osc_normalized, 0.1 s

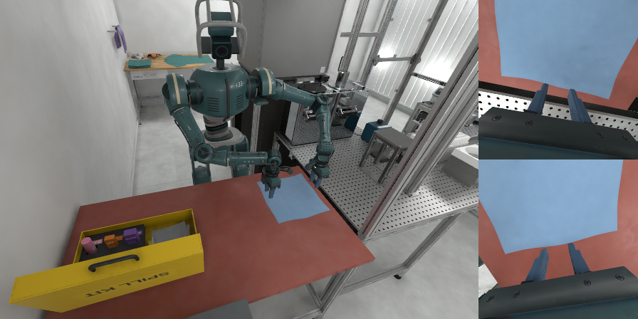R 402 134 61, 1 1 -100, 100 -4 1, 39. L 411 389 64, 1 0 -100, -100 4 -1, 39. Base. Camera 1075 -289 843, -75 29 -60, 33 94 4

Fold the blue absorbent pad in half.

[-0.002, 0.001, -0.041, 0.000, 0.000, 0.000, 0.29, -0.005, 0.003, -0.039, 0.000, 0.000, 0.000, 0.29, 0.000, 0.000, 0.000]
